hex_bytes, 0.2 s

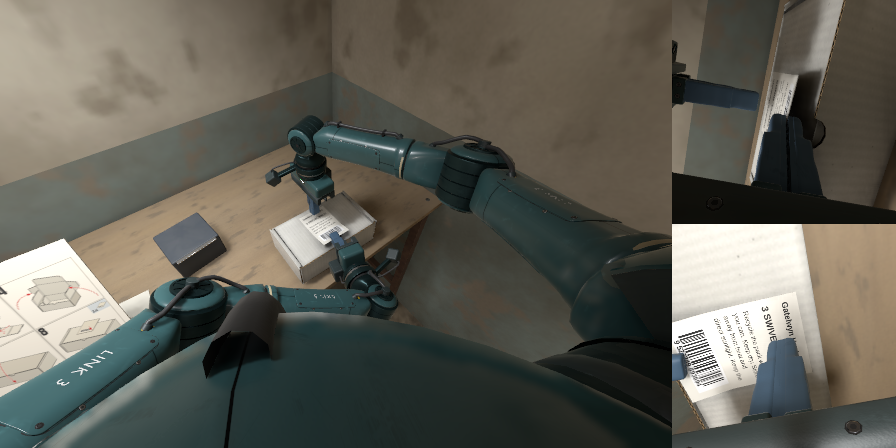R -55 507 455, 0 100 0, -60 0 80, 0. L -2 524 376, -37 24 90, 14 97 -20, 0. Base. Camera 614, 0 78 63, 100 0 0

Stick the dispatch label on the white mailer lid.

8047EA874800800800FF58017FC7FA800800800FF1800800800
